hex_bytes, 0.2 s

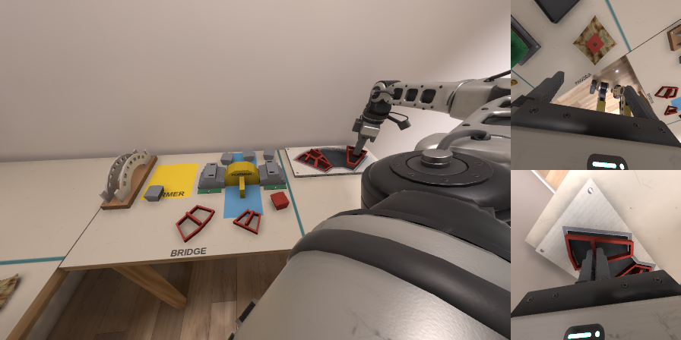R 379 371 521, -1 100 -1, -45 -1 -89, 5. L -507 182 30, 0 100 0, 69 0 73, 110. Base. Head -46 42. Camera 425, 0 67 74, 100 0 0

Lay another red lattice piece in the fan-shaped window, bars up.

8097F18357817C27FBFFF800800800800800800000800800800800800
